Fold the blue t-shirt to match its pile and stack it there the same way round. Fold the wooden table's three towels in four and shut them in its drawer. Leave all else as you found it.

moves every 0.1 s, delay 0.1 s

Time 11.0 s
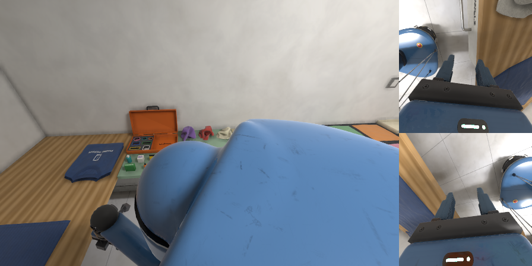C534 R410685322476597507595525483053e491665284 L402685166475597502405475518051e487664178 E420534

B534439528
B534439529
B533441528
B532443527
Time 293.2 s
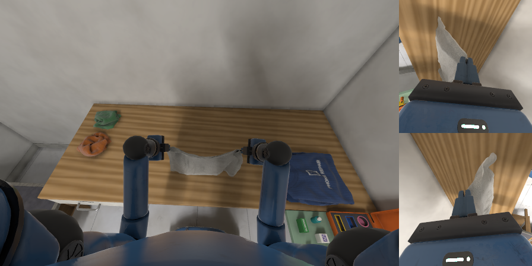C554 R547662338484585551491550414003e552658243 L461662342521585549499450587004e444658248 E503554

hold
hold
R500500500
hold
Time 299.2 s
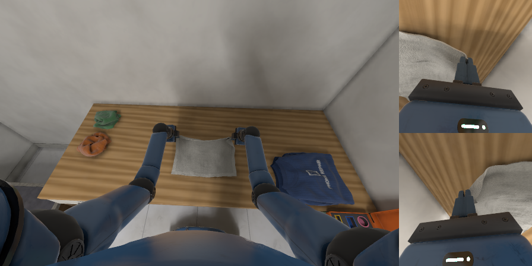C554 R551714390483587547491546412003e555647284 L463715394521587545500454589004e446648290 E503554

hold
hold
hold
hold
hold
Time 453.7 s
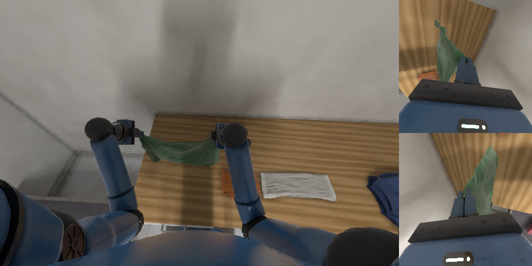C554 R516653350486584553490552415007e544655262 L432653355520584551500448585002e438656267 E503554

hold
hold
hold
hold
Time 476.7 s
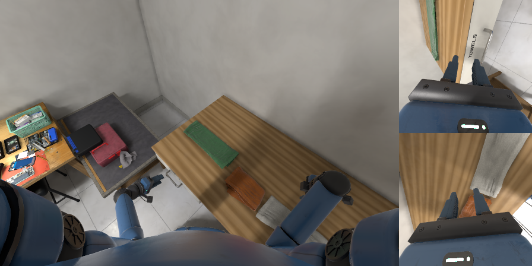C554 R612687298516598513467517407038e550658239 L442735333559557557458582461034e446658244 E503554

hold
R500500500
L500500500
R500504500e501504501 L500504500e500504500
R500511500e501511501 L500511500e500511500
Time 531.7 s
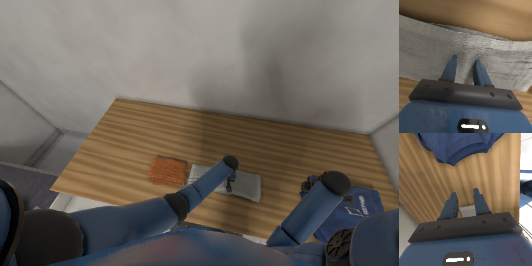C554 R613687298516598512466517407038e550658240 L532730328500600500402500520039e476647277 E503554

L500503503
L499503503500500500492
L499503504
L500503503500500500492
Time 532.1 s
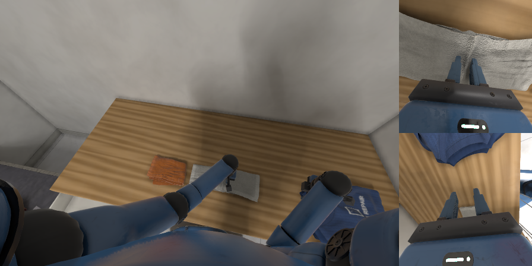C554 R613687298516598512466517407038e550658240 L532730329500600500402500520022e476647277 E503554

L500503503
L499503503500500500494
L499503504
L499503504500500501495
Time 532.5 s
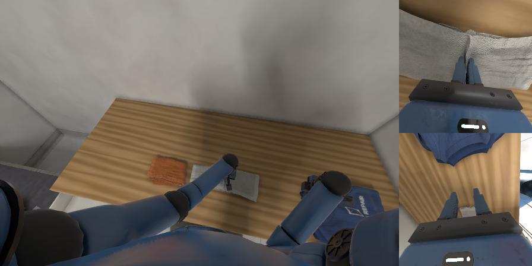C554 R613687298516598512466517407038e550658240 L533730330500600500402500520009e477646278 E503554

L500503504500500501495
L500503503500500500500
hold
hold
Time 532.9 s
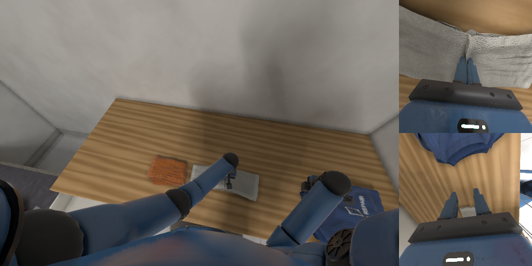C554 R613687298516598512466517407038e550658240 L533730331500600500402500520005e478645280 E503554

L499500501
L499496501
L499490500
L499484499
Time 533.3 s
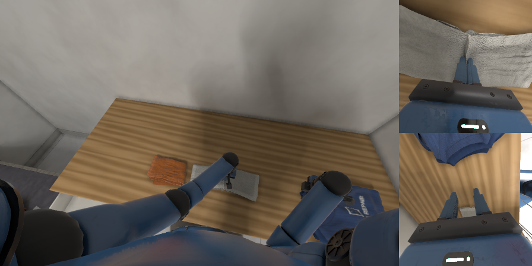C554 R613687298516598512466517407038e550658240 L533729331500600500402500520005e478646279 E503554

L500482499
L499483498
L500486499
L500491500
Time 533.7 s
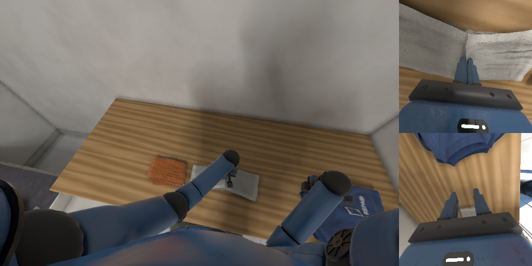C554 R613687298516598512466517407038e550658239 L532722331500600500402500520005e475647277 E503554

L500496500
hold
hold
hold
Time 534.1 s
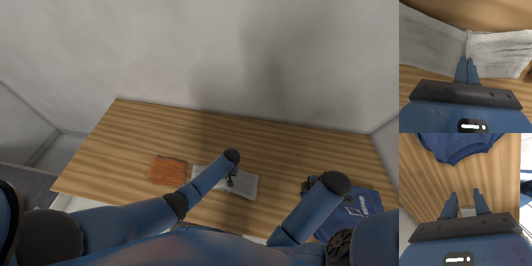C554 R613687298516598512466517407038e550658239 L532720330500600500402500520005e475648276 E503554

L500508500
L500517501
L500519501
L500515501500500500540
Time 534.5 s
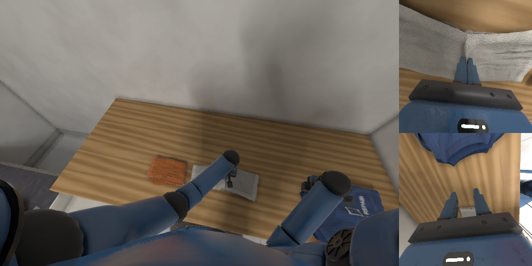C554 R613687298516598512466517407038e550658240 L532725331500600500402500520005e476647278 E503554

L500509501500500500540
L500503500500500500540
L500500500500500500540
L500499500501500500537
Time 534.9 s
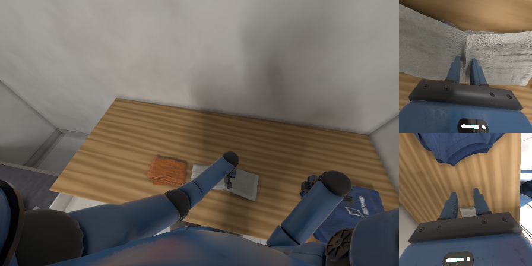C554 R613687298516598512466517407038e550658239 L532728331500600499402500520032e477646279 E503554

hold
hold
hold
L500501500
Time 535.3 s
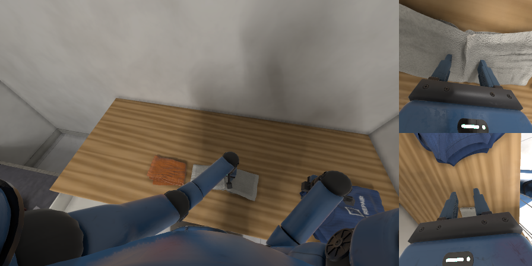C554 R613687298516598512466517407038e550658239 L533728331500600500402500520062e477646278 E503554

L500505500
L501508501
L501507502
L501505501500500500493
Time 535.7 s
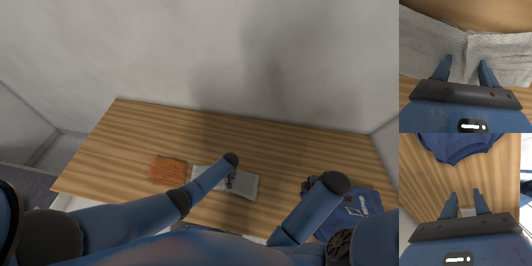C554 R613687298516598512466517407038e550658240 L533730331499600500402499520062e478645279 E503554

L500505500
L499505498500500500490
L499505497500500500490
L498505496499500500490
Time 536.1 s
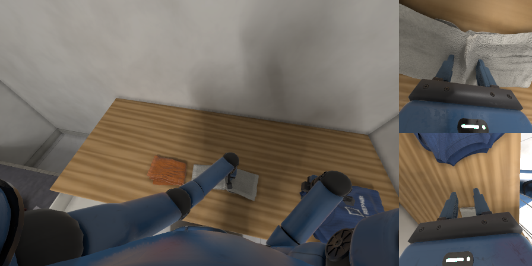C554 R613687298516598512466517407038e550658240 L533730332500600501402500520052e479645280 E503554

L498505495
L497505494499500500490
L497505494499500500490
L497505494499500501490
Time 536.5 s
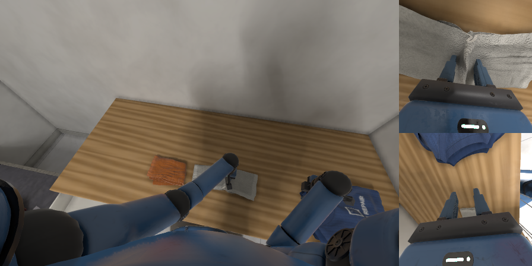C554 R613687298516598512466517407038e550658240 L533730331501600500402500520039e478646279 E503554

L498505494499500501490
L498505495499500500490
L498505495499500500490
L497505495500500501490
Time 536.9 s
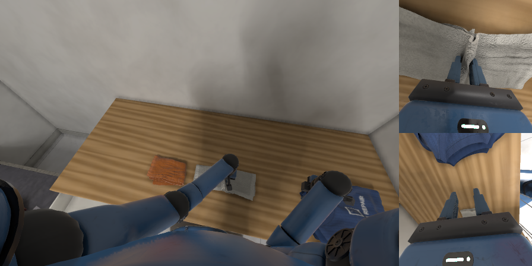C554 R613687298516598512466517407038e550658240 L533730329501600500402501520021e477646278 E503554

L497505494
L497505494499500501493
L497505494
L497505494499500500494
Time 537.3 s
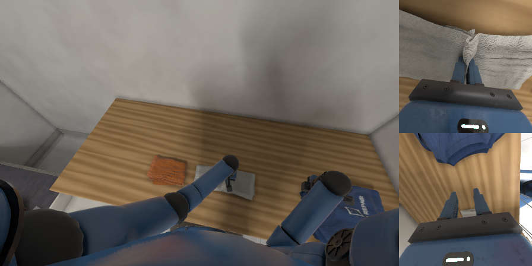C554 R613687298516598512466517407038e550658240 L533730329500600501402500520011e476647277 E503554

L497505494499501500494
L497505494499501501495
L497505494499500501495
L497505495499500501495
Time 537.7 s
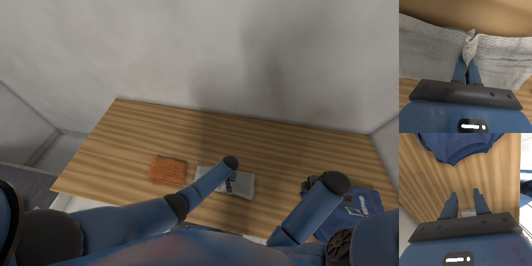C554 R613687298516598512466517407038e550658240 L533730327500600501402500520010e476648276 E503554

hold
hold
L497499497
L497493497
L499486499
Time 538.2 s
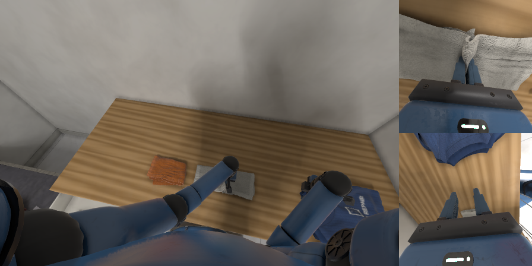C554 R613687298516598512466517407038e550658239 L532730327500600501402500520010e475648275 E503554

L500479500
L500475500
L500473500
L500472500
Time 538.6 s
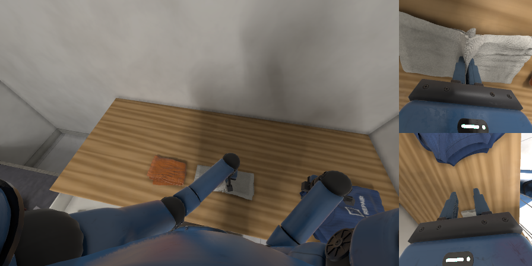C554 R613687298516598512466517407038e550658239 L532722327500600500402500520010e473649274 E503554

L500472500
L500473500
L500473500
L500472500
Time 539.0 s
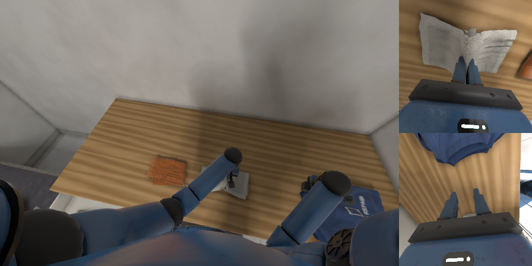C554 R613687298516598512466517407038e550658239 L532709326500600500402500520010e473650273 E503554

L500472500
L501473501
L500473501
L499472501501500499500
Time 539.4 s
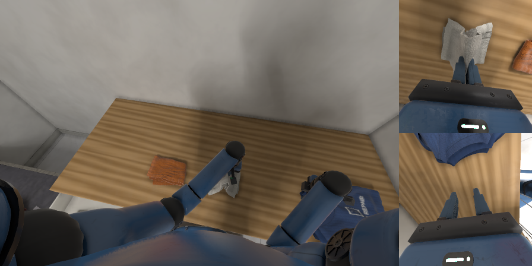C554 R613687298516598512466517407038e550658239 L532697327500600500402500520010e473649274 E503554

L498472502502500497500
L496475504502500497500
L494477505503500497500
L490481508504500496500
